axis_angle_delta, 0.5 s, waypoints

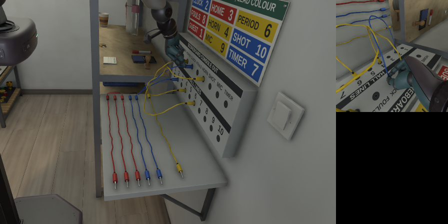R 697 96 278, 68 -34 -65, -6 85 -52, 0, tips 18 39 124, 17 55 126, 6 45 65, -10 41 58, -22 41 52. Base. Camera 350 -807 607, 28 81 -51, 96 -25 13

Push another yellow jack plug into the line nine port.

position: -5.8 -1.1 3.0; rotation: 0.69 -0.36 -0.62 5.4; gripper: 1.3; thumb: -0.3 -1.2 0.1; index: -0.2 1.2 -0.1; middle: 0.0 -0.2 0.9; ring: 0.0 -0.1 0.7; little: 0.1 -0.2 0.8
base: 0.0 0.0 0.0
